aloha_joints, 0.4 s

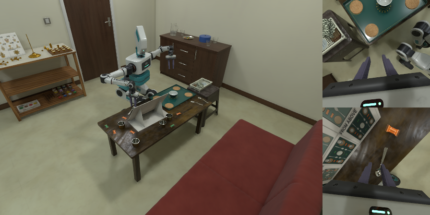R joints 86 109 -89 124 90 -87 94, 262 -483 82, 0 0 -100, -98 -19 -1, 34. L joints 108 90 -82 129 108 -95 -3, 335 329 219, 18 -19 -96, -71 -71 0, 45. Torso joints 26. Base. Camera 1249 -1794 1245, -36 72 -59, 89 46 2
[1.888, 1.571, -1.426, 2.254, 1.889, -1.658, -0.046, 0.35, 1.500, 1.908, -1.553, 2.164, 1.566, -1.512, 1.638, 0.27, 0.026, 0.000, 0.000, 0.000]

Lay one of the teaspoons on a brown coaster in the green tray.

[1.886, 1.572, -1.427, 2.256, 1.888, -1.657, -0.045, 0.35, 1.498, 1.993, -1.578, 2.120, 1.553, -1.492, 1.623, 0.27, 0.026, 0.000, 0.000, 0.000]
